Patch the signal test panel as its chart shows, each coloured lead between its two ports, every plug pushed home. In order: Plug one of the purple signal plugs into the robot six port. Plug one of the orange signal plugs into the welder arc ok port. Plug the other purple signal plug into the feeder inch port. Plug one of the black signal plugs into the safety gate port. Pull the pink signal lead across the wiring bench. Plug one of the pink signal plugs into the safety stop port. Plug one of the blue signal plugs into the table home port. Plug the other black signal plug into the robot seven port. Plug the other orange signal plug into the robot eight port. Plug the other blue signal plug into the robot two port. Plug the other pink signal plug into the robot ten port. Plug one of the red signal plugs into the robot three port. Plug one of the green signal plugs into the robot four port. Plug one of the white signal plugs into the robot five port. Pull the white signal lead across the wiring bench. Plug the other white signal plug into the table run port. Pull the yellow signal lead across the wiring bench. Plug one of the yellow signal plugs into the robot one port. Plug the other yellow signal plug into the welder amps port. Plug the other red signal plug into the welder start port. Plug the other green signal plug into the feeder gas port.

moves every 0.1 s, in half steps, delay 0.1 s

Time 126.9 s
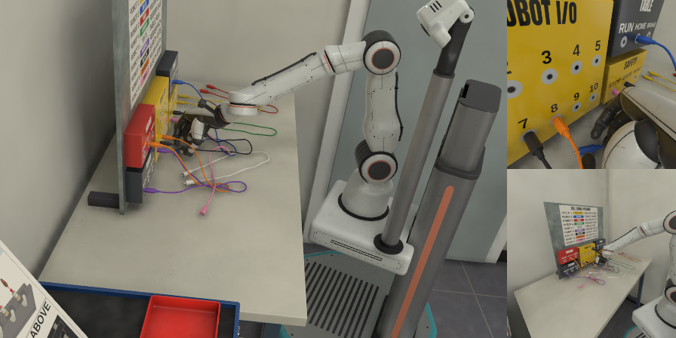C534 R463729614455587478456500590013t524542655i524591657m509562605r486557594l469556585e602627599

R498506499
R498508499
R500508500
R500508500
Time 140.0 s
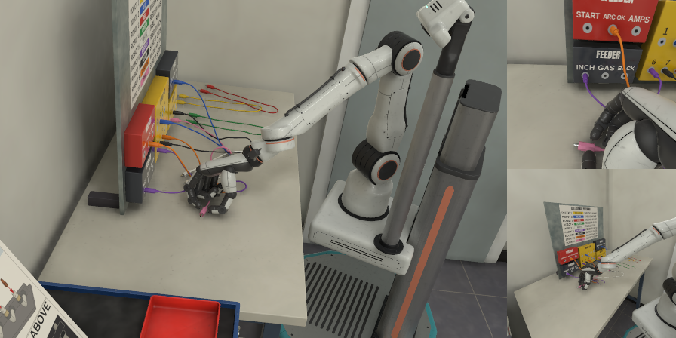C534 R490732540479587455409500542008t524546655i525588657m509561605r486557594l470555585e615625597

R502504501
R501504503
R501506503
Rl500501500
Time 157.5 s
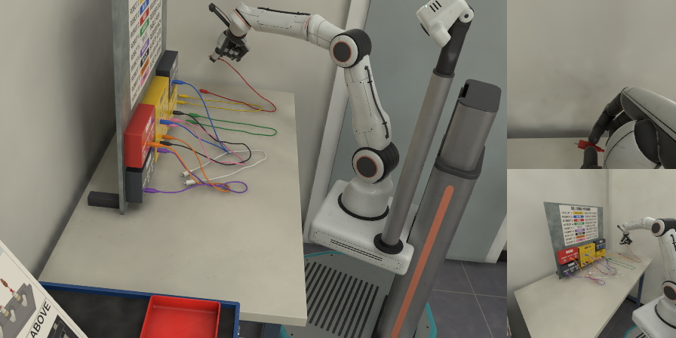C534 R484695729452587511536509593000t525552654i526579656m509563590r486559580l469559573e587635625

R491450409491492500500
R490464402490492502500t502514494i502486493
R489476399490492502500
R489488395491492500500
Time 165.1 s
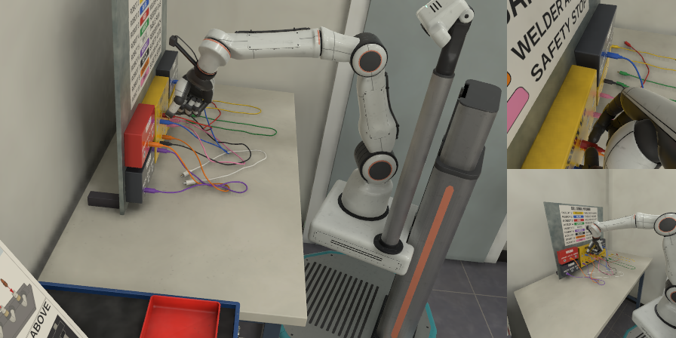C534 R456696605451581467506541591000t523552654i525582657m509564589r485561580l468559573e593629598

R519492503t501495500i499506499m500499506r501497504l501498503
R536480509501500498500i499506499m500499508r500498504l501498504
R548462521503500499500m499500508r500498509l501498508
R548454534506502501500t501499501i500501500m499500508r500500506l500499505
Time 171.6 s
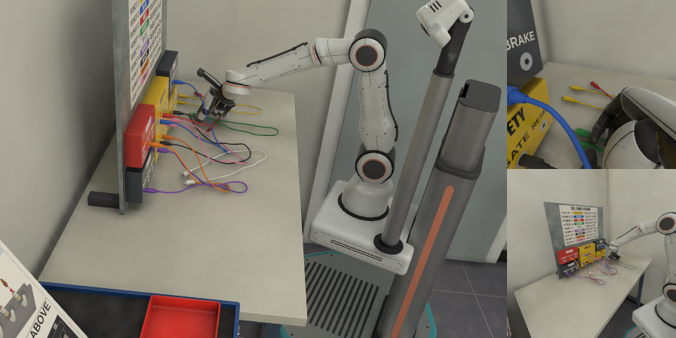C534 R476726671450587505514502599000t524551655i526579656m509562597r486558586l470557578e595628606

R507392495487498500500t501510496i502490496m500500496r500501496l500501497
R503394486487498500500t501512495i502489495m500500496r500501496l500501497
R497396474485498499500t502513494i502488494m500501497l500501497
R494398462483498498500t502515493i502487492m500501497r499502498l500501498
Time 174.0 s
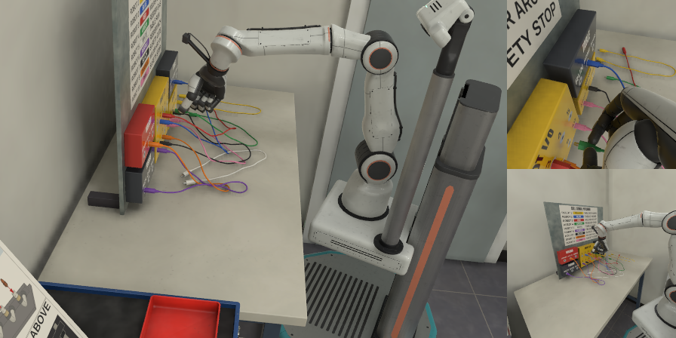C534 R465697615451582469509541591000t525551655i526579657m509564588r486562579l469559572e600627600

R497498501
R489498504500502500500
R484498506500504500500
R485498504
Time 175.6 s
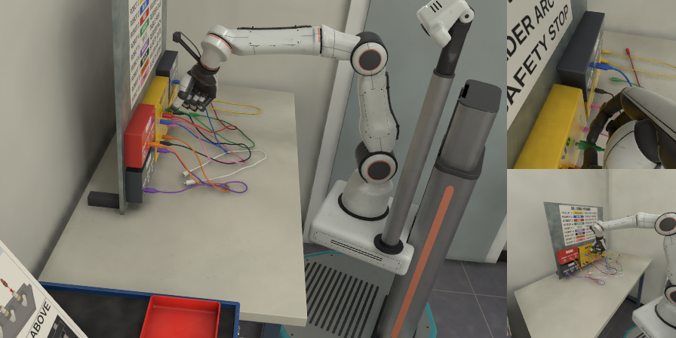C534 R458697616451582470512540591000t524552655i532579657m509564589r486561579l469559572e593629600

R497494496t505523487i499477484r500501500
R496496498
R496496500t507521489i504478486
R494496499
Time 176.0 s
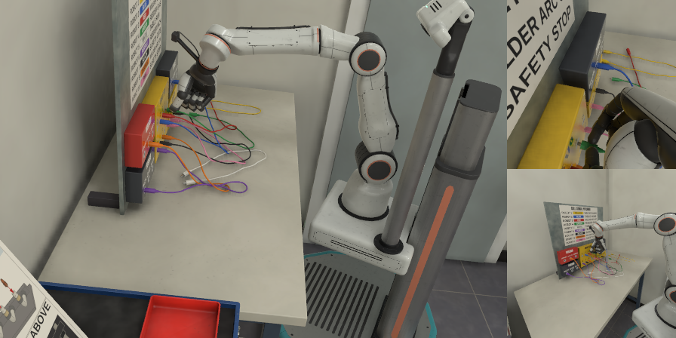C534 R458697615451582470512540591000t522553654i526579657m509564589r486561580l469559572e593629600

R492496498t507523488i504476485
R487496498
R486496497
R483494498
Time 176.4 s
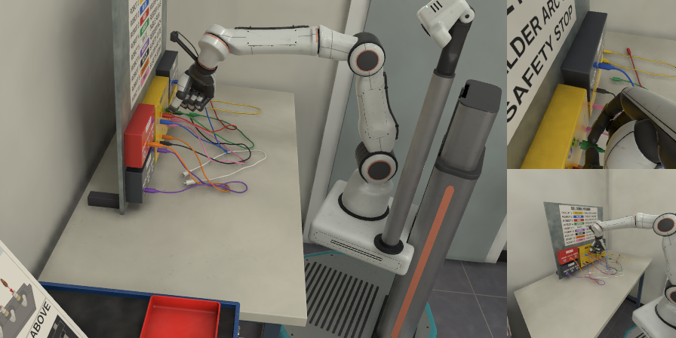C534 R457697615451582470512541591000t522553654i527580658m509564589r486561580l469559572e592629600

R485496499
R486496497t505522488i504476484
hold
hold
hold
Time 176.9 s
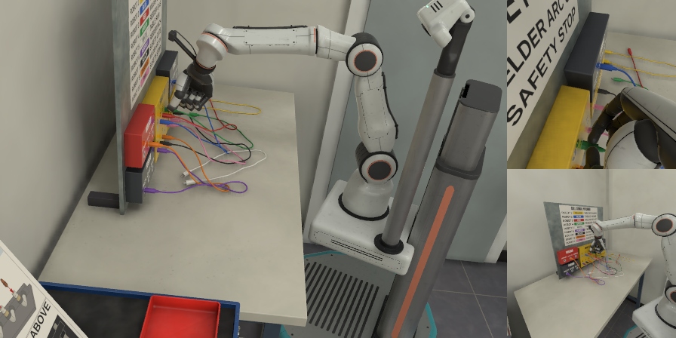C534 R456696615451582470512541591000t521554654i526580658m509564589r486561580l469559572e590630600

R493498496500498500500t503511495i502487493
R497498496t501500500i500499500
R499498497t500499500i500501500
R502500496t500498500i500501500
Rt500497500i500502500
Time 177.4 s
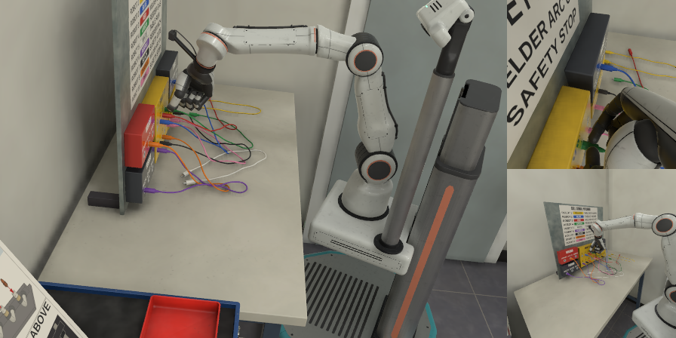C534 R456696615451582470512541591000t521553654i526581658m509564589r486561580l469559572e590630600

R505498498t500497500i500502500
R520490501t501494500i499507499m500498506r500497504l501498504
R537482502t502495501i499507499m500499508r500498504
R553472492504494502500t503497501i500504499m500500508r500497509l501498508
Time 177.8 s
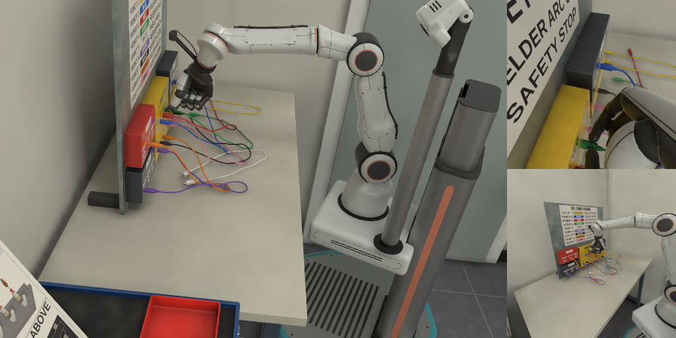C534 R457696615452582469511541591004t521549654i525586658m509563591r486560581l469559573e592629600

R558470473507486504500t502499500i500499499m500500508r500499506l501498506
R553476446511478505500i500498500m499499507l500500504
R544486424515474505500m499500503r500500503l500500502
R537494416517470506500m500500503l500500503
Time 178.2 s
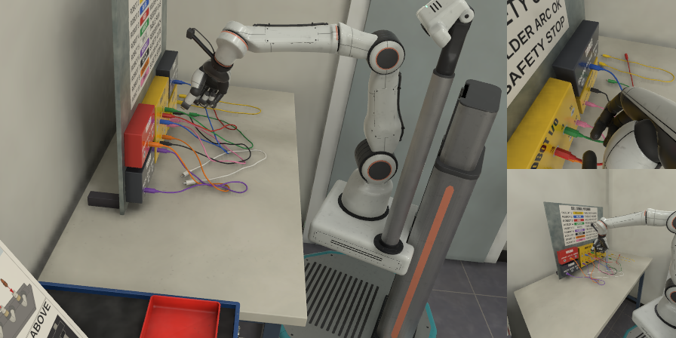C534 R468690609452582469501536593008t524546654i525589656m509562602r486558589l470556581e606626599

R532494420517470506500r500500503
R530496430515470505500r500500503
R529500436515468505500r500499502l501500501
R525506450514470507500
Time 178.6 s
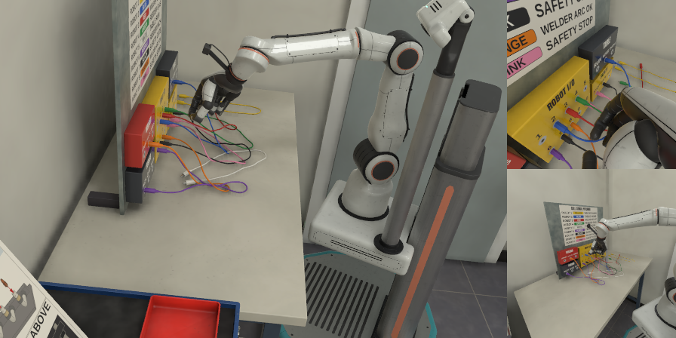C534 R475689591455584470478522595008t524546654i525588657m509562605r486558593l469556584e617625599

R519508460514470507500
R513512473514470507500
R508520484514470507500
R500544496513472506500
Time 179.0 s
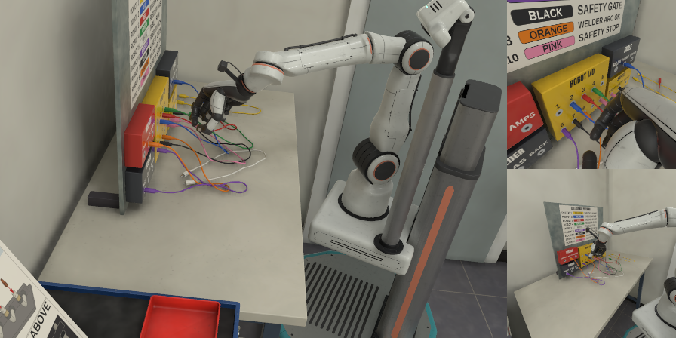C534 R479691582457586471456509589008t524546654i525588657m509562605r486557594l470556584e624625601

R490566506511478505500
R482586514505486503500
R480592519
R489588519
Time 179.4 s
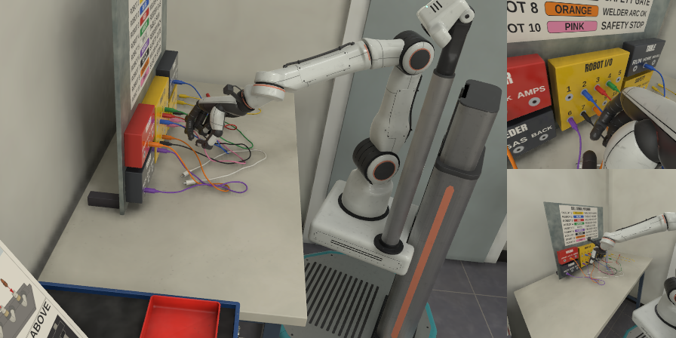C534 R477705581460587471441500581008t524546654i525588657m509562605r486557594l470556584e623625600

R497580514
R502562510
R503546508i500499499
R502522505
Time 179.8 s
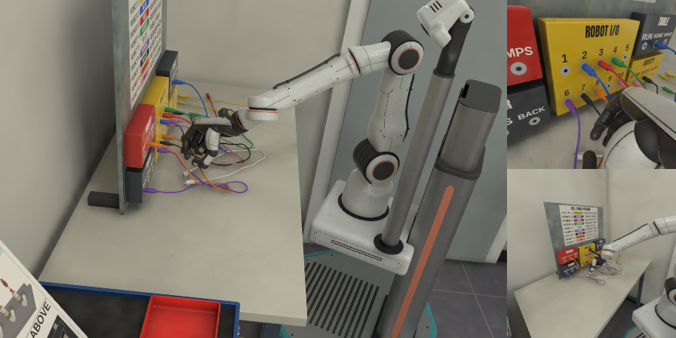C534 R475723584460587470441500581008t524546654i525588657m509562605r486557594l470556584e615625598

R503506504
Ri500499500
R502500501
hold
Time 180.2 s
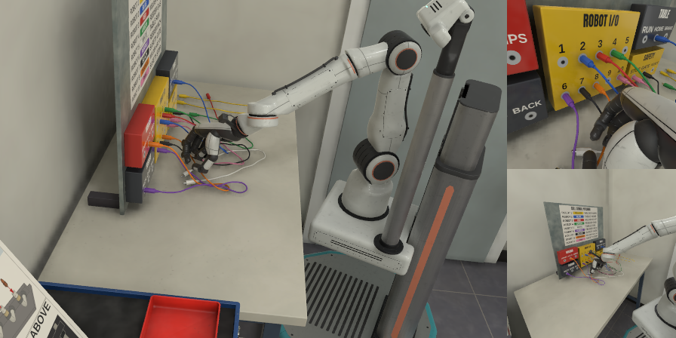C534 R476725585460587471441500581008t524546654i525587656m509562605r486557594l470556584e614625598

R499504502
R497506501500502500500
R497508501
R497508501
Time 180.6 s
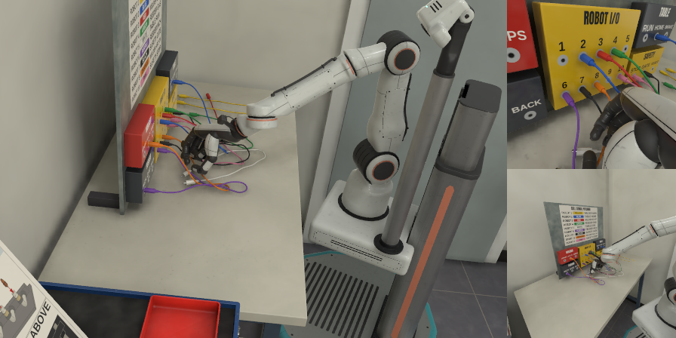C534 R475727584460587471442500581008t524546654i525587656m509562605r486557594l470556584e613625598

R496510503
R496510503
R496510503
R496508503499502502500
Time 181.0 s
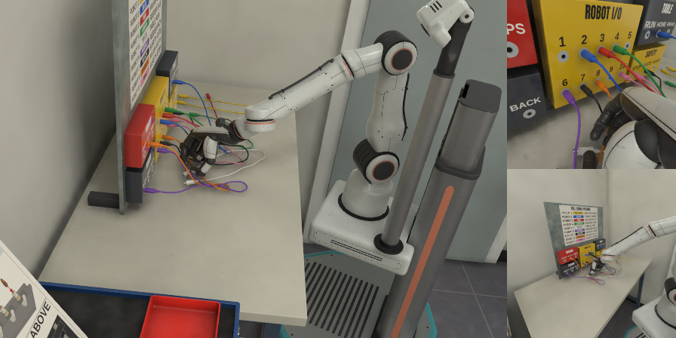C534 R474729585459587471442500581008t524546654i525587656m509562605r486557594l470556584e611625598

R496508503i499500501
R498510504
R497510505
R498508504r499501500
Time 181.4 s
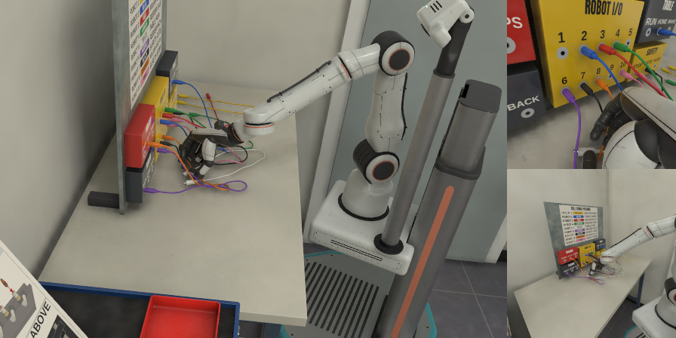C534 R473731585459587472443499582008t524546654i525588657m509562605r486557594l470556584e609625597

R498508504
R498508504498500499500t501500500
R502496501i500499499
hold
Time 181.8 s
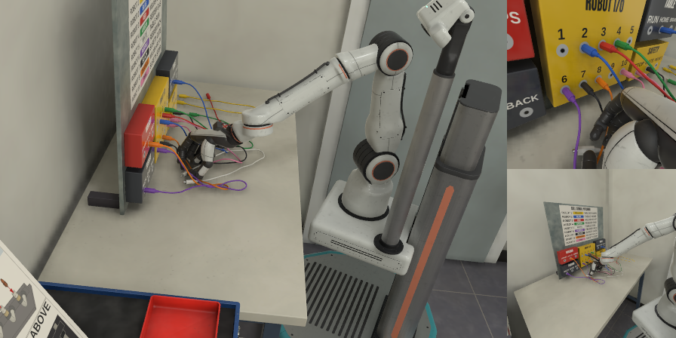C534 R472732586459587472442499582008t524546654i525588657m509562605r485557594l470556585e608626597

hold
hold
R501500503500500500500r501500500
hold
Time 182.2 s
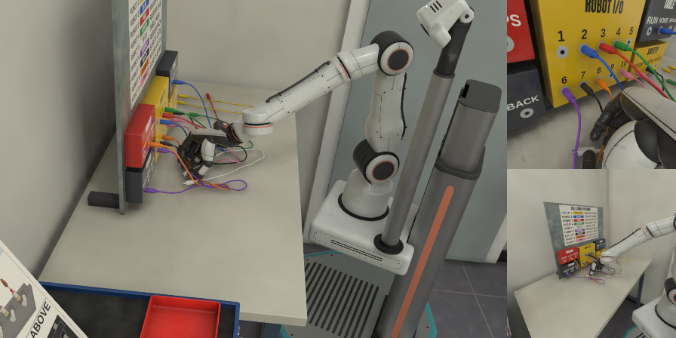C534 R473731585459587472443500582007t525546654i525587657m509562605r485557594l470556585e609625597

R499500502i500501500
R499504502498500499500
R498506504
R500506504i499500500
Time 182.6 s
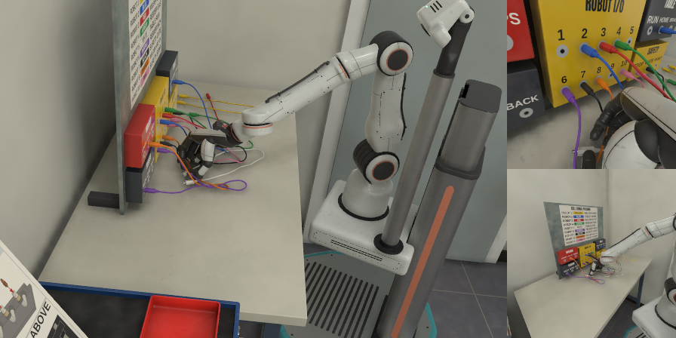C534 R472732586459587472443500582008t525546654i525588657m509562605r486557594l470556585e608626597

R501508503r499499500
R502508501t499500501
R502498501500500500500
R502496501498500499500
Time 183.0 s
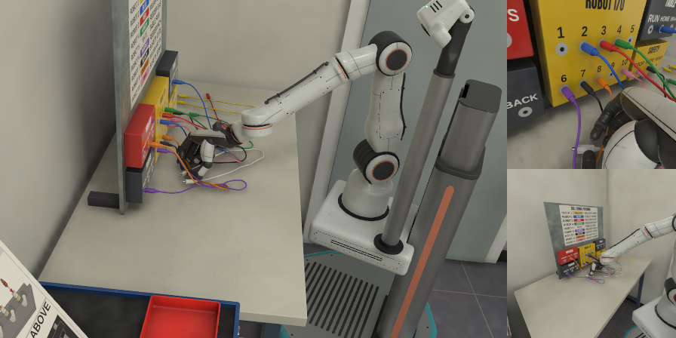C534 R472732586459587472442499582008t524546655i525588657m509562605r485557594l470556585e607626597

hold
hold
Rt500499500r500501499
hold
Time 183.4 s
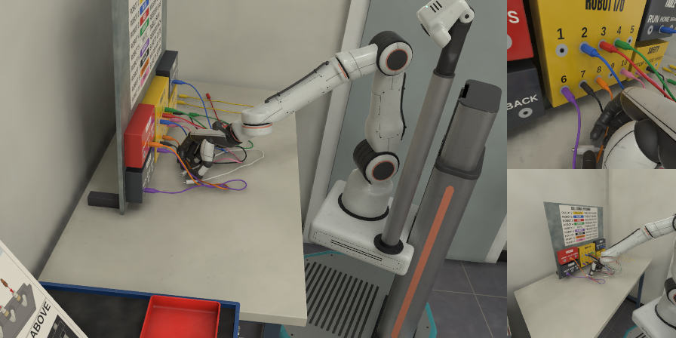C534 R472732586459587472443500582008t524546655i525588657m509562605r485557594l470556585e608626597

Rr501501500
hold
Rt500500499
R500500500
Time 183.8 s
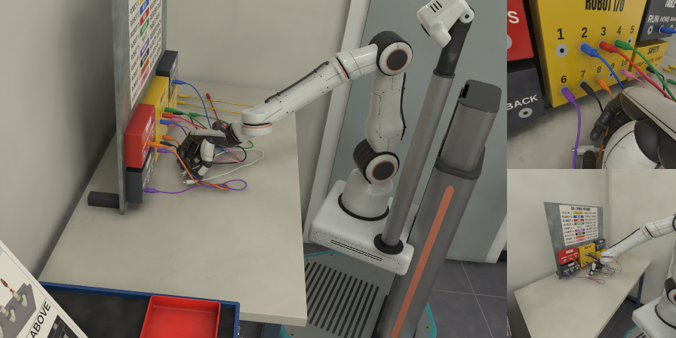C534 R472732586459587472443500582008t524546655i525588657m509562605r486558594l470556585e608626597

R498496499
R496498498r499499500
R496500498
R498502499
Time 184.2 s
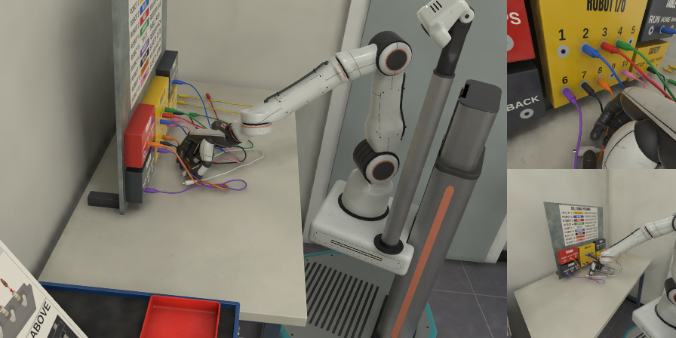C534 R472732585459587471443500582008t524546654i525587657m509562605r486557594l470556585e607626597

Rt501499501
hold
hold
hold
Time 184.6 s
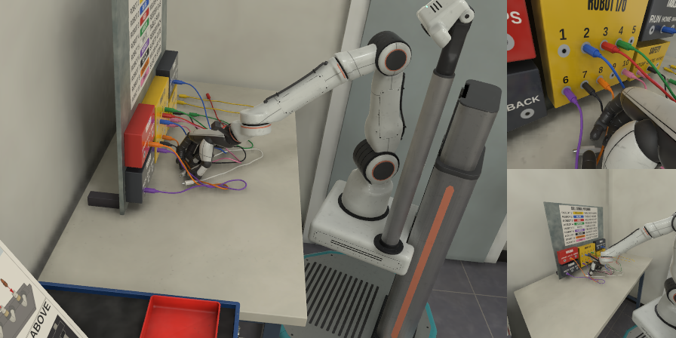C534 R471732585459587471443500582008t525545655i525587657m509562605r486557594l470556585e607626597

hold
R500502500t500505500i501496500
R500504500i501495500
R500506500t500505500i501495500
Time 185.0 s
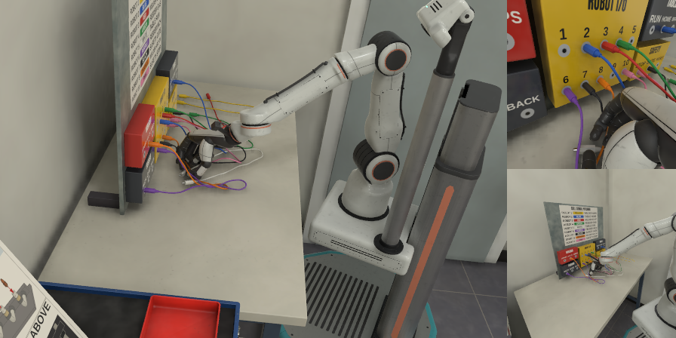C534 R471732585459587471443500582005t525548655i525585657m509562605r486557594l470556585e607626597

R501506503i500495500
Rt500503500i499500500
Rt500504497i501495497m500500499r500501499l500500499
Rt500510495i502489495m500499495r500500496l500500496
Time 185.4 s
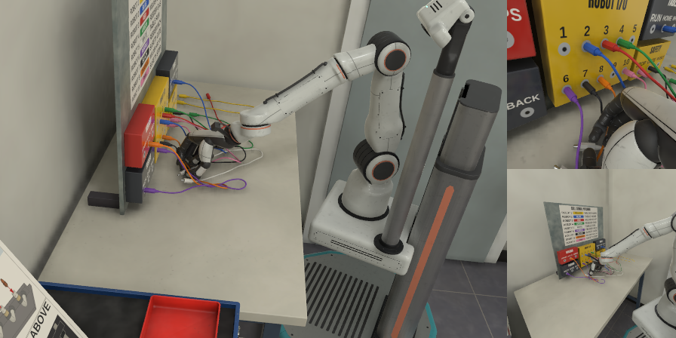C534 R471733585459587472442500582001t525550655i526582657m509562605r486557594l470556585e607626597

R502500501t501515493i503485493l501500496
R505486503t501514493m500500495r500500496l501501496
R510468503t501515493i502487493m500500495r500500496l501501496
R518448504t500511495i501490495m500500496r500501496
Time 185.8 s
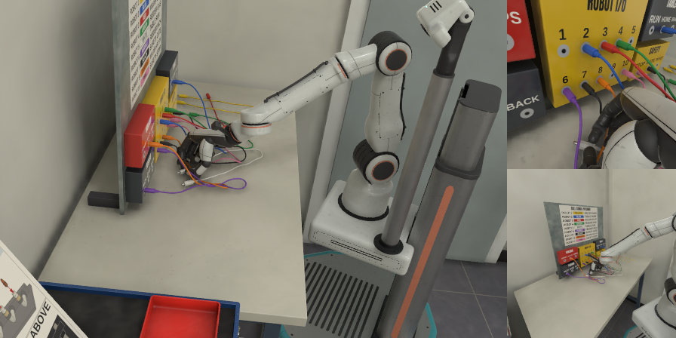C534 R472731586459587471442500582000t526551655i527579656m509562599r486557589l470557580e607626597

R525434503t500509496i502492497m500500496r500501496l500501497
R527418504496504498500t500510495i502490496m500500496r500501496l500501497
R526408506493512496500t500512494i502489494m500500496r500501496l500501497
R515410510487520494500t501514493i502487493m500501496r500501497l500501497
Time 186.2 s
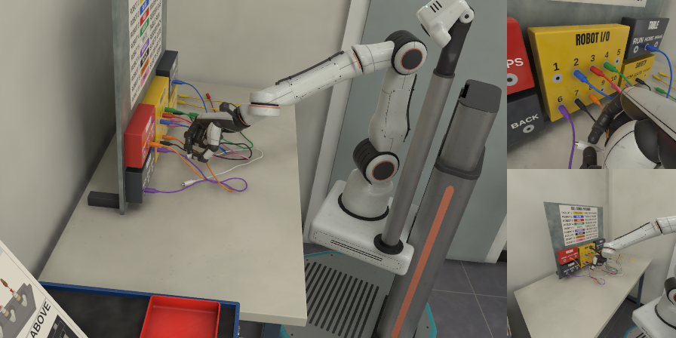C534 R477715586458586471445502584000t525551655i526579657m509562593r486558583l469558575e618625599

R505416513484526492500t501516492i503486492r500502497
R497426519482528491500m500502498l500501498
R496432527482528491500r499502499
R491446540482528491500r499502499
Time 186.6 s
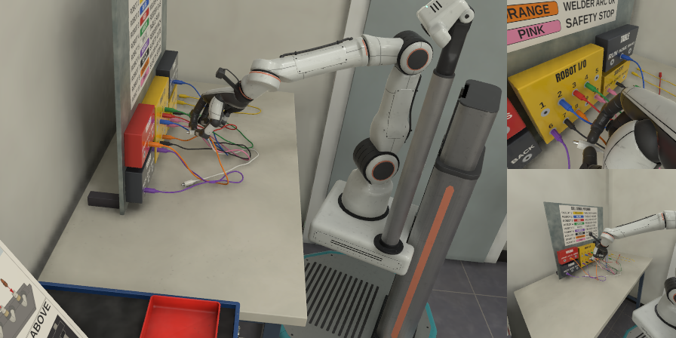C534 R478698590457585469463515592000t525552655i528579657m509563589r486559580l469559572e623625600

R488456556482530491500
R486470573484530492500
R483482585484530492500
R481494593484528492500
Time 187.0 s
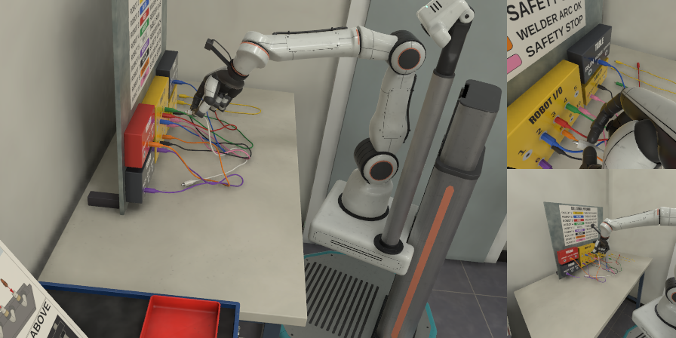C534 R475690603454583468485529595000t525552655i528579657m509564589r485561579l468560572e618625599

R479502599486528493500
R475514583489524495500
R470526566491518496500
R473532536495510497500
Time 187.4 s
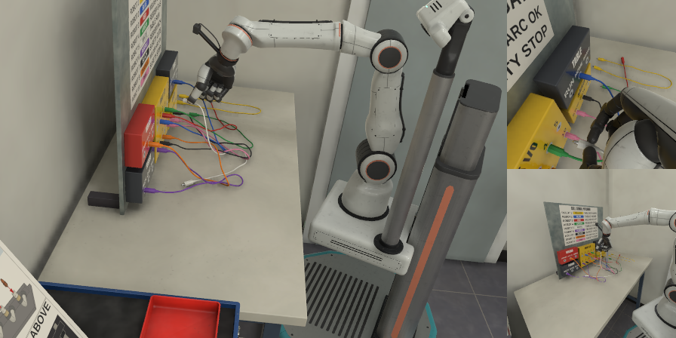C534 R470692622453582467505540592000t526552655i528579657m509564589r485561579l468560572e607626600

R480530514
R490516502
hold
Rt500513493i500487493
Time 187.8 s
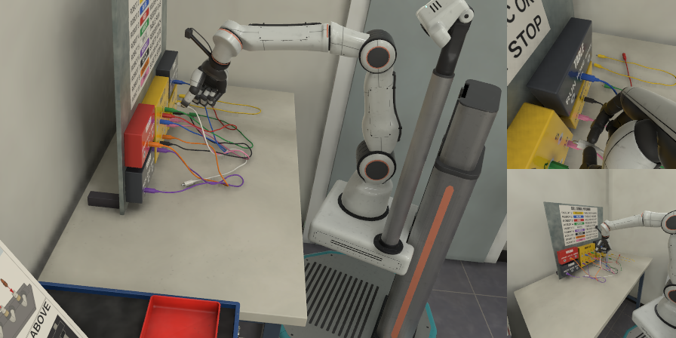C534 R466697625452582467508541591000t526552655i528579657m509564589r485561579l468560572e600627602

Rt500509496i499491496m500500499r500501499
R502498501t500507497i500493497
hold
hold
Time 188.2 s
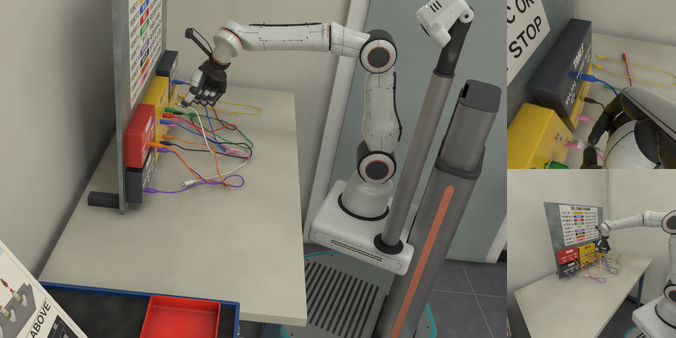C534 R466697625452582468508541591000t525552655i526579657m509564588r486562579l469560572e601627602

R493496501500498500500
R484494501502496501500
R481494502502496501500
R482494500
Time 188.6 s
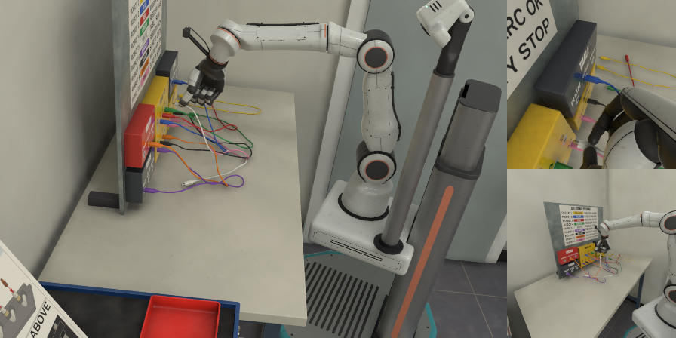C534 R463697625453582467507540591000t525552655i526579657m509564588r486562579l469560572e599627602

R486496502499498502500
R488498501t500508496i502492495m500500501
R490496502i502491495
R493498501
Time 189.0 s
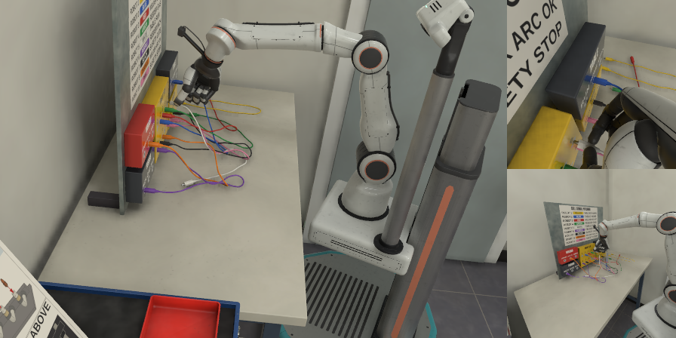C534 R460696625453582466505541591000t525552655i526579657m509564589r486562579l469560572e596628602

Rt501510495i502490494
Rt502511495i502488494
R497498501t503513494i503487492
Rt503514493i503485491
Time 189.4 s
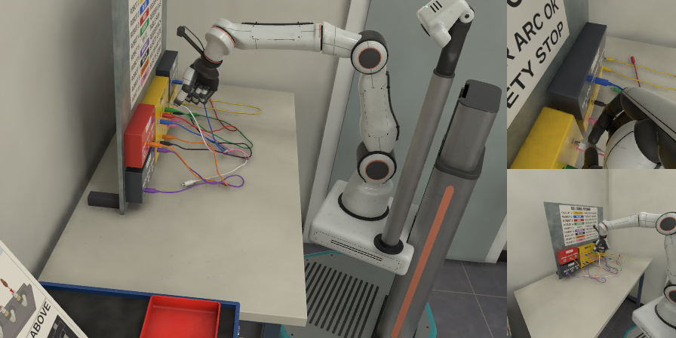C534 R459696626453581466505541591000t523552654i526579657m509564589r486562579l469560572e595628602

Rt503515493
hold
hold
R506498501
R513498500
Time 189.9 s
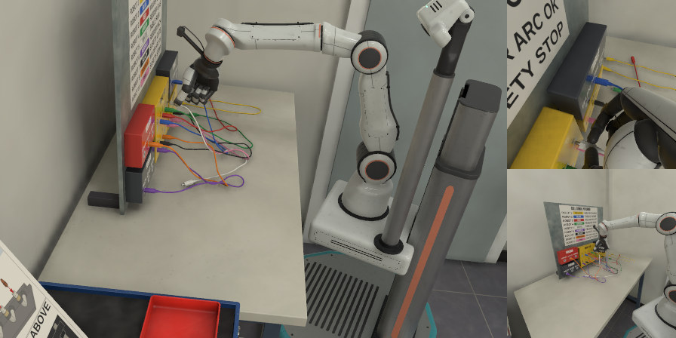C534 R459696626453581467505541591000t523552654i527579657m509564589r486562579l469560572e595628602

R521498499t503513494i501486492
R522496500t502508497i500491495m500500499
R520496501t503506497i501492496
R513500500
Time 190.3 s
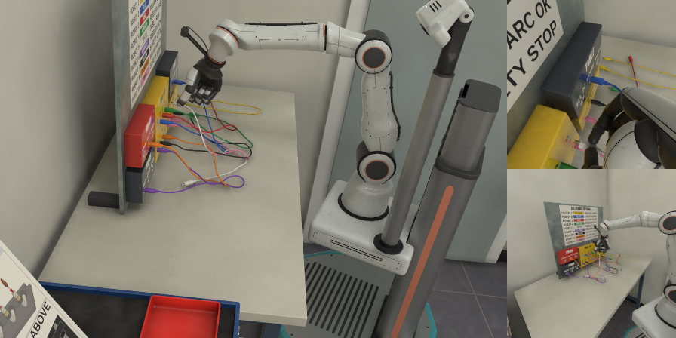C534 R462696625452581467505540591000t523552655i526579657m509564589r486562579l469560572e598627602

Rt502507497
Rt501507497
hold
hold
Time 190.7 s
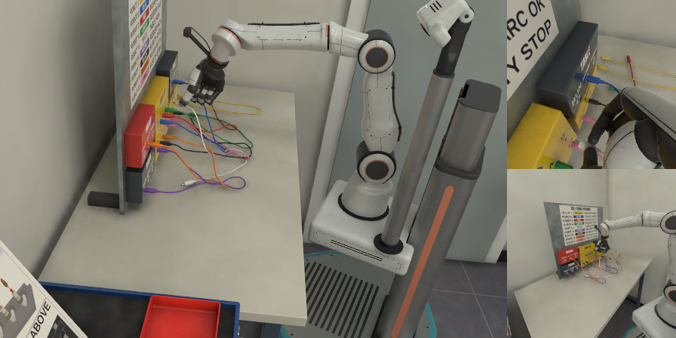C534 R464696625452581467505540591000t524552655i526579657m509564588r486562579l469560572e599627602

R493496501500494500500
R483494503500490500500
R482494505500492500500
R486496502
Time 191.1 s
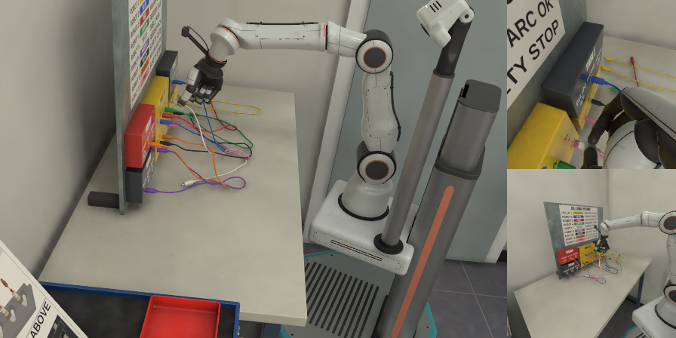C534 R462696625454582465502540591000t524552655i526579657m509564588r486562579l469560572e598628602

R488498501
R491498500
Ri501492495m500500501
Rt503509496i502490494
